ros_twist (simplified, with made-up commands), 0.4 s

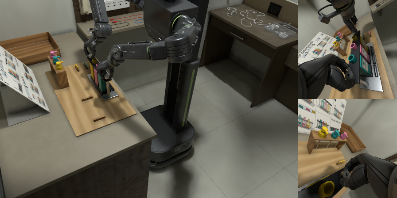R 463 -133 954, -1 0 -100, 48 -88 0, 19, tips 13 24 104, 20 55 105, 6 56 105, -8 35 50, -18 34 45. L 462 91 954, -1 0 -100, -59 80 1, 20, tips 13 -23 104, 20 -56 105, 5 -55 105, -9 -35 48, -18 -34 43. Base. Camera 818 1045 1698, -41 -63 -66, -86 51 4

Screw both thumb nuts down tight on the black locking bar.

right_twist: {linear: {x: -0.001, y: 0.001, z: 0.002}, angular: {x: 0.01, y: 0.00, z: -0.18}}
right_gripper: {position: 0.003}
right_thumb: {thumb_x: -0.002, thumb_y: -0.011, thumb_z: 0.004}
right_index: {index_x: 0.001, index_y: 0.002, index_z: 0.002}
right_middle: {middle_x: -0.002, middle_y: 0.005, middle_z: 0.003}
right_ring: {ring_x: -0.001, ring_y: 0.001, ring_z: -0.002}
right_little: {little_x: -0.001, little_y: 0.001, little_z: -0.005}
left_twist: {linear: {x: 0.000, y: -0.001, z: 0.000}, angular: {x: -0.01, y: 0.00, z: -0.10}}
left_gripper: {position: 0.004}
left_thumb: {thumb_x: 0.004, thumb_y: -0.033, thumb_z: -0.011}
left_index: {index_x: -0.004, index_y: 0.017, index_z: -0.005}
left_middle: {middle_x: 0.000, middle_y: 0.013, middle_z: -0.004}
left_ring: {ring_x: 0.001, ring_y: 0.001, ring_z: 0.003}
left_little: {little_x: -0.001, little_y: 0.000, little_z: 0.003}
cmd_vel: {linear: {x: 0.000, y: 0.000}, angular: {z: 0.000}}
